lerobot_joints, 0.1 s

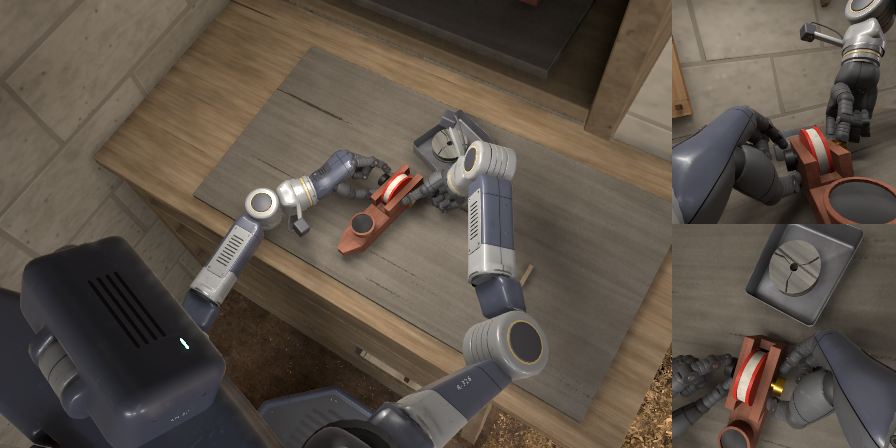R joints 9 67 -65 43 81 -78 55, 572 26 60, -55 62 -56, 68 -6 -73, 20, tips 15 23 124, 15 71 125, 6 45 69, -10 40 62, -22 40 56. L joints 42 7 -39 86 87 -35 -58, 572 104 61, 51 -62 -60, -73 5 -68, 20, tips 16 -23 124, 15 -72 125, 6 -43 68, -10 -40 59, -22 -40 54. Torso joints 576. Base. Camera 96 -312 1165, 28 35 -89, 56 -82 -14
{"right_j1.pos": 8.8, "right_j2.pos": 66.7, "right_j3.pos": -64.7, "right_j4.pos": 43.3, "right_j5.pos": 81.2, "right_j6.pos": -77.5, "right_j7.pos": 54.9, "right_grip.pos": 21, "right_thumb_x.pos": 14.9, "right_thumb_y.pos": 22.6, "right_thumb_z.pos": 124.0, "right_index_x.pos": 15.5, "right_index_y.pos": 71.4, "right_index_z.pos": 125.0, "right_middle_x.pos": 6.1, "right_middle_y.pos": 44.5, "right_middle_z.pos": 69.4, "right_ring_x.pos": -9.7, "right_ring_y.pos": 39.8, "right_ring_z.pos": 62.0, "right_little_x.pos": -21.9, "right_little_y.pos": 39.7, "right_little_z.pos": 55.5, "left_j1.pos": 42.4, "left_j2.pos": 7.1, "left_j3.pos": -39.3, "left_j4.pos": 85.5, "left_j5.pos": 86.7, "left_j6.pos": -35.1, "left_j7.pos": -58.0, "left_grip.pos": 21, "left_thumb_x.pos": 16.2, "left_thumb_y.pos": -22.8, "left_thumb_z.pos": 123.6, "left_index_x.pos": 15.1, "left_index_y.pos": -71.8, "left_index_z.pos": 125.0, "left_middle_x.pos": 6.3, "left_middle_y.pos": -43.5, "left_middle_z.pos": 67.7, "left_ring_x.pos": -9.7, "left_ring_y.pos": -40.1, "left_ring_z.pos": 59.3, "left_little_x.pos": -21.8, "left_little_y.pos": -40.5, "left_little_z.pos": 53.6, "t1.pos": 575.8, "forward.pos": 0.0, "left.pos": 0.0, "turn_left.pos": 0.0}

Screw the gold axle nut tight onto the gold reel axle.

{"right_j1.pos": 9.0, "right_j2.pos": 66.7, "right_j3.pos": -64.6, "right_j4.pos": 43.4, "right_j5.pos": 81.1, "right_j6.pos": -77.7, "right_j7.pos": 54.8, "right_grip.pos": 28, "right_thumb_x.pos": 14.9, "right_thumb_y.pos": 15.6, "right_thumb_z.pos": 123.9, "right_index_x.pos": 14.5, "right_index_y.pos": 77.4, "right_index_z.pos": 125.0, "right_middle_x.pos": 6.1, "right_middle_y.pos": 44.5, "right_middle_z.pos": 71.5, "right_ring_x.pos": -9.8, "right_ring_y.pos": 40.4, "right_ring_z.pos": 64.3, "right_little_x.pos": -21.5, "right_little_y.pos": 39.8, "right_little_z.pos": 57.3, "left_j1.pos": 42.5, "left_j2.pos": 7.2, "left_j3.pos": -39.2, "left_j4.pos": 85.5, "left_j5.pos": 86.7, "left_j6.pos": -35.4, "left_j7.pos": -57.9, "left_grip.pos": 28, "left_thumb_x.pos": 15.2, "left_thumb_y.pos": -15.8, "left_thumb_z.pos": 124.6, "left_index_x.pos": 15.1, "left_index_y.pos": -77.7, "left_index_z.pos": 126.0, "left_middle_x.pos": 6.3, "left_middle_y.pos": -43.5, "left_middle_z.pos": 73.7, "left_ring_x.pos": -9.7, "left_ring_y.pos": -40.6, "left_ring_z.pos": 63.2, "left_little_x.pos": -21.8, "left_little_y.pos": -40.5, "left_little_z.pos": 56.7, "t1.pos": 575.9, "forward.pos": 0.1, "left.pos": 0.0, "turn_left.pos": 0.0}
